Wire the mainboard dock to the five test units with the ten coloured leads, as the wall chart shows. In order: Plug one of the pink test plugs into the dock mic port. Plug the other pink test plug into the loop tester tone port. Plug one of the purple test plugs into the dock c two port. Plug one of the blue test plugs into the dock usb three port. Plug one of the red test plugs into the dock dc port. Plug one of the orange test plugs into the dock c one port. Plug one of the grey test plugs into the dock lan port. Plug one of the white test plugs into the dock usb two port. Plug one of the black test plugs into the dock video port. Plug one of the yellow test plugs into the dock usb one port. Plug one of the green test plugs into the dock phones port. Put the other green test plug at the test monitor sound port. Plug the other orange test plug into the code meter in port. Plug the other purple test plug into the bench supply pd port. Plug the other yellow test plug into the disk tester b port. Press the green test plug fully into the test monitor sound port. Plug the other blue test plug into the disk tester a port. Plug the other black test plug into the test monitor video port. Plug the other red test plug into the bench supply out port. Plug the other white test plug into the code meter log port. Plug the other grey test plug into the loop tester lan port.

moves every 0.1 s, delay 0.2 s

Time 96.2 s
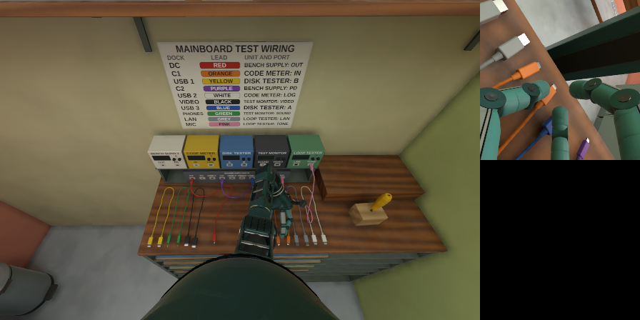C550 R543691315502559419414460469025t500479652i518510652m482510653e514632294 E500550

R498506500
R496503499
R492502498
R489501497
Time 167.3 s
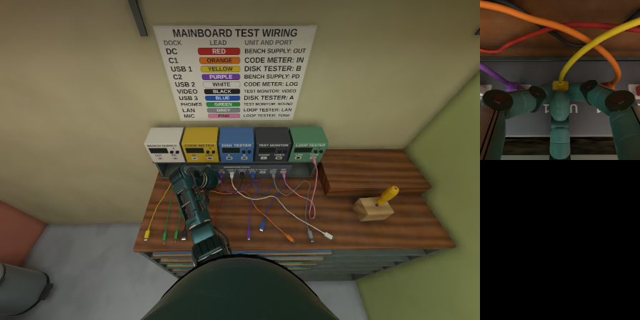C550 R469675376498568573413463533008t500486651i514508652m506497640e484638283 E500550

Rt500509495i486492492m493504505
Rt500509496i487493493m493504505
Rt500510495i486492492
Rt500512494i485491491m499501500
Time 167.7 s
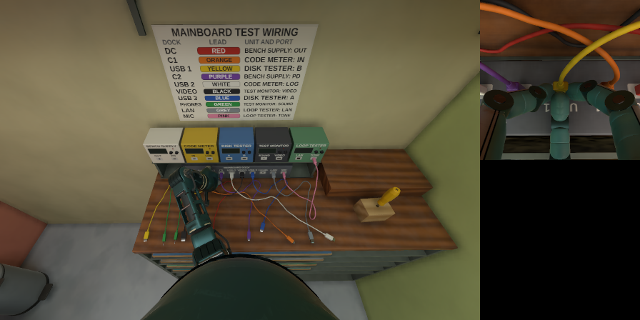C550 R469675374498567574413463532006t500485652i514508652m502499643e485639279 E500550

Rt500513494i483490491m502499499
Rt500509495i487493493m502499499
R500500500t500503499i496498498m500500501
R500500502t500499500i501500500m498501501
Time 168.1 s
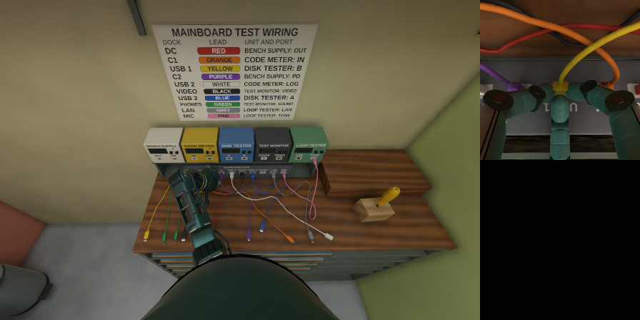C550 R469675374498567574413463532004t500485652i514508653m500500645e485639279 E500550

Rt500499500i501501500m497502501
R500500499t500498500i501501500m497502501
R500500497t500498499i502501499m497502500
R500501495t500495500i504502500m493504502
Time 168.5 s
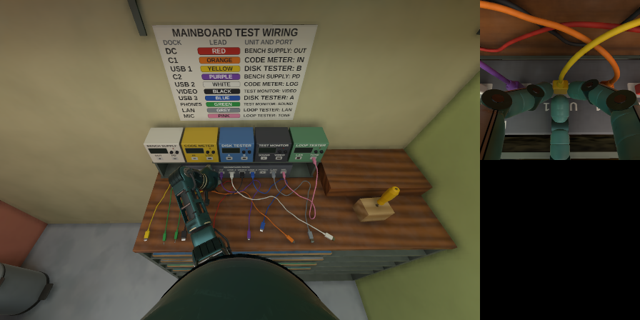C550 R469675375498567574413463532007t500483653i516509653m499501646e485639280 E500550

R500500493t500496500i504502500m489506504
R500499492t500498500i502501500m488507505
R500499494m490506504
Rm494504503
